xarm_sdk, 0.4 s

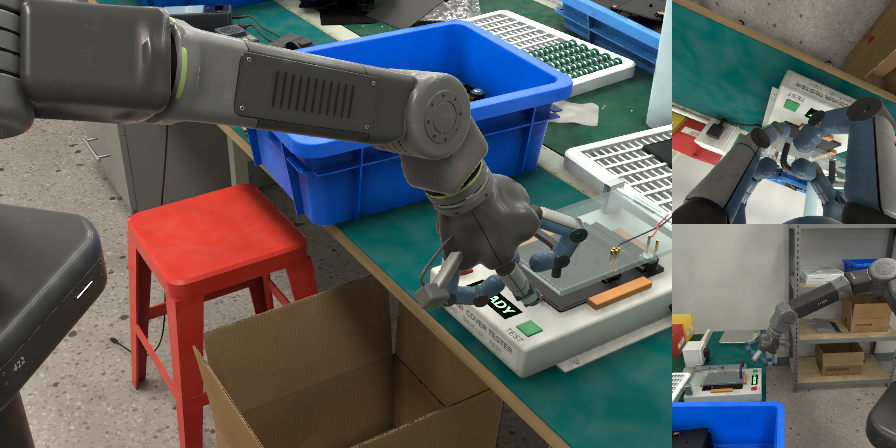R 615 165 837, 43 27 -86, -37 92 11, 7, tips 0 0 147, 23 0 109, 0 23 108, -23 0 109. Camera 648 -595 1382, -25 81 -53, 96 28 -2
arm.set_servo_cartesian([615.3, 165.2, 837.5, 172.9, 29.9, -161.6])
arm.set_gripper_position(42)
arm.move_thumb(0.0, -0.5, 146.8)
arm.move_index(23.1, 0.3, 108.8)
arm.move_middle(0.1, 23.0, 108.1)
arm.move_ring(-22.6, -0.1, 108.7)

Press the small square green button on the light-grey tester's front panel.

arm.set_servo_cartesian([616.9, 165.1, 805.7, 172.9, 30.0, -161.6])
arm.move_thumb(0.0, -0.3, 146.2)
arm.move_index(23.2, 0.3, 108.7)
arm.move_middle(0.0, 23.5, 108.8)
arm.move_ring(-22.7, -0.2, 108.6)
